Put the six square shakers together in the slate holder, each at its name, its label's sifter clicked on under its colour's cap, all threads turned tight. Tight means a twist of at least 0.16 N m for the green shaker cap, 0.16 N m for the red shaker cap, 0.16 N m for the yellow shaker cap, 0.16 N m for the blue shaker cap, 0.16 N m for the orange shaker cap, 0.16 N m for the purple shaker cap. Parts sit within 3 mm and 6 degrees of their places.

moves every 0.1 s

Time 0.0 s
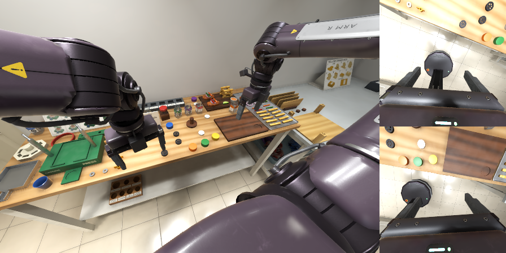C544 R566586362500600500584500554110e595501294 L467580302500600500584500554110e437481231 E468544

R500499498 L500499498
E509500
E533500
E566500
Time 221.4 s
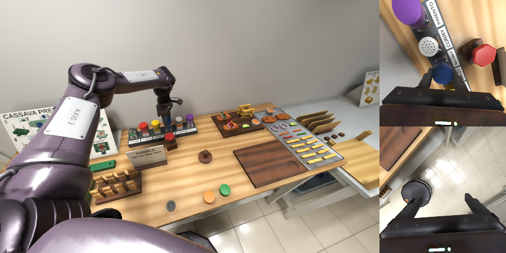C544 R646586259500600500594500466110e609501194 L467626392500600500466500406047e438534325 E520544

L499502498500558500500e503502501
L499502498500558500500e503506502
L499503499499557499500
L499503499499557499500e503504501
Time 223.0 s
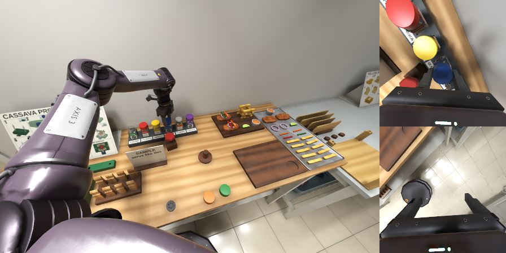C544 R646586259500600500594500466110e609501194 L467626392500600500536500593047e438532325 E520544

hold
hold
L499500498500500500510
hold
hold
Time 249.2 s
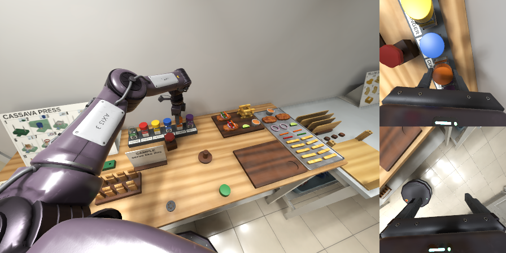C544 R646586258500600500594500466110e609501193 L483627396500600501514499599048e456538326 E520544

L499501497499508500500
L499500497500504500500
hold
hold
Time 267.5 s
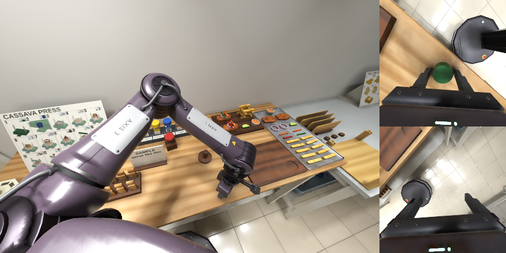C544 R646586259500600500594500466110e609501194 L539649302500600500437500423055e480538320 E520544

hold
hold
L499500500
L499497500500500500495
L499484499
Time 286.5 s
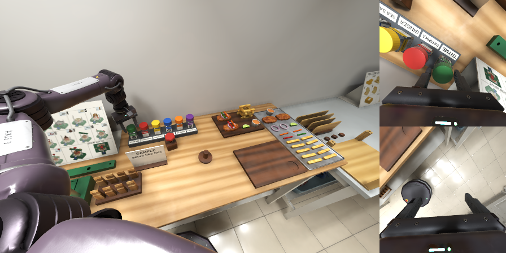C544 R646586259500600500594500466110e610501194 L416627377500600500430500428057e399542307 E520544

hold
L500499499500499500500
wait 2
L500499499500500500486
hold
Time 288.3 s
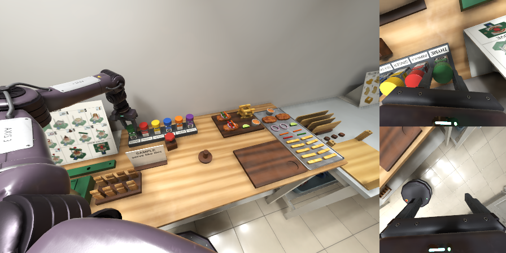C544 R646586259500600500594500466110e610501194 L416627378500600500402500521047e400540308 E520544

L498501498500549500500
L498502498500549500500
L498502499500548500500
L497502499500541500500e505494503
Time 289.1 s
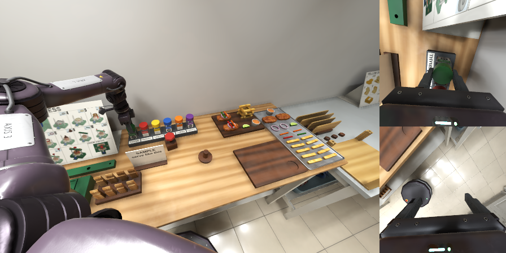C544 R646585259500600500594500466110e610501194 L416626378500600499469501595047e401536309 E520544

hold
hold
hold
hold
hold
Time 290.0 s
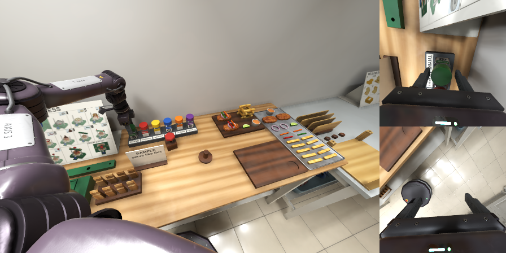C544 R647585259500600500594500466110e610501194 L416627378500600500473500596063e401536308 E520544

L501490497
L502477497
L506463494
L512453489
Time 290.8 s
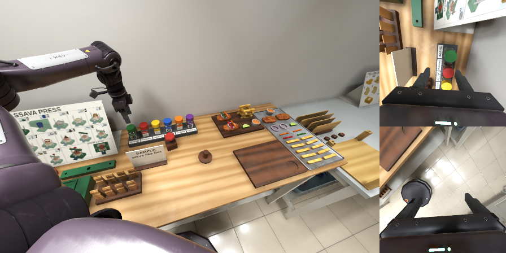C544 R646586259500600500594500466110e610501194 L424600372500600501473499596063e399523302 E520544

L505488494e505489499
L502495497
L500499498
hold
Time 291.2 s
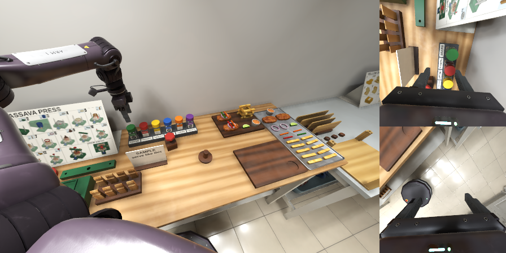C544 R647586259500600500594500466110e610501194 L425598370500600500473500596063e400520301 E520544

hold
hold
hold
hold
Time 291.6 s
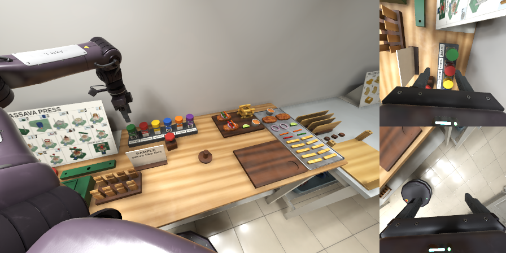C544 R646586259500600500594500466110e610501194 L425598370500600500473500596063e400520301 E520544

hold
hold
hold
hold
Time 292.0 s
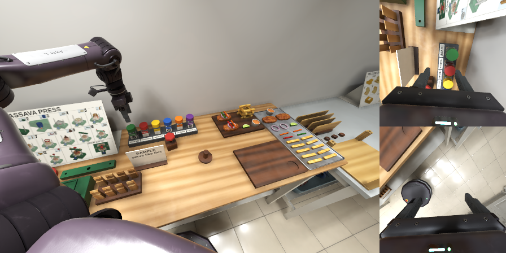C544 R646586259500600500594500466110e610501194 L425598370500600500473500596063e400520301 E520544

done
